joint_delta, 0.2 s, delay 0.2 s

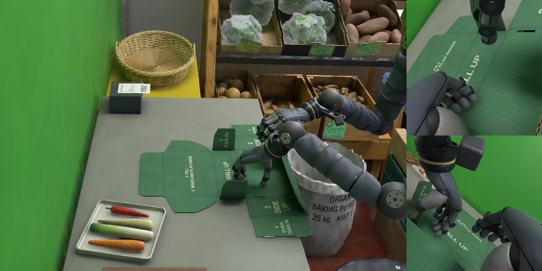R joints 4 10 -22 122 -1 -54 13, 532 -75 84, 51 16 -85, 81 24 53, 78, tips 14 0 124, 21 93 126, 4 93 125, -12 94 122, -28 95 107. L joints 44 15 -47 84 35 -70 9, 602 22 18, -2 1 -100, -81 58 2, 50, tips 15 -17 124, 21 -82 125, 4 -82 125, -12 -81 122, -28 -83 109. Torso joints 718. Base. Camera 895 1300 954, -9 -85 -52, -100 7 5

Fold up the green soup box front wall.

R547520467446470489570484t501510500i500500500m500500500r500500500l500499501 L501495495480505499492502t500504500i500502500m500501500r500500500l500500500 B500500500
